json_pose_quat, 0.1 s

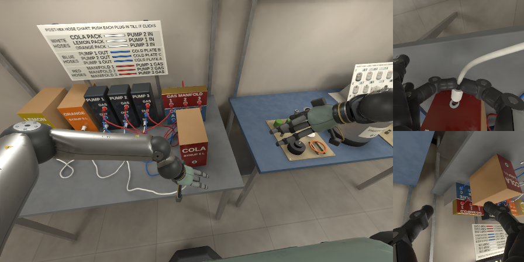R 491 -389 328, 54 38 -75, -57 82 0, 76, tips 0 -48 145, 23 103 129, 0 46 147, -23 102 129. L 444 -19 65, 21 -25 -94, 29 94 -18, 2, tips 0 11 128, 23 -77 145, 0 -9 131, -23 -77 145. Base. Camera 133 -13 738, 66 -8 -75, -13 -99 0
{"right": {"position": [0.491, -0.389, 0.328], "rotation": [0.339, -0.281, 0.892, 0.107], "gripper": 0.076, "thumb": [0.000, -0.048, 0.145], "index": [0.023, 0.103, 0.129], "middle": [0.000, 0.046, 0.147], "ring": [-0.023, 0.102, 0.129]}, "left": {"position": [0.444, -0.019, 0.065], "rotation": [0.124, 0.136, 0.977, -0.111], "gripper": 0.002, "thumb": [0.000, 0.011, 0.128], "index": [0.023, -0.077, 0.145], "middle": [0.000, -0.009, 0.131], "ring": [-0.023, -0.077, 0.145]}, "base": [0.000, 0.000, 0.000]}

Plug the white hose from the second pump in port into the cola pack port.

{"right": {"thumb": [0.000, -0.047, 0.145], "index": [0.023, 0.102, 0.130]}, "left": {"position": [0.441, -0.040, 0.061], "rotation": [0.127, 0.058, 0.985, -0.105], "gripper": 0.000, "thumb": [0.000, 0.000, 0.122], "middle": [0.000, 0.008, 0.119]}}
